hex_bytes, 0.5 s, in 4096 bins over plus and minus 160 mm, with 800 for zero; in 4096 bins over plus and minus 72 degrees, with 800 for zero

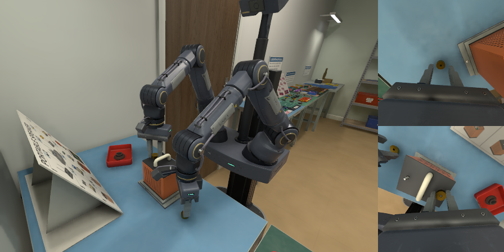R -107 368 565, 0 100 0, -98 0 20, 25. L 13 456 409, 0 100 0, -22 0 98, 38. Base. Camera 499, 2 40 92, 100 -6 0

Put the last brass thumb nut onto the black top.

7FF8067F9801800749A227F17F68A9800800800A6F800800800
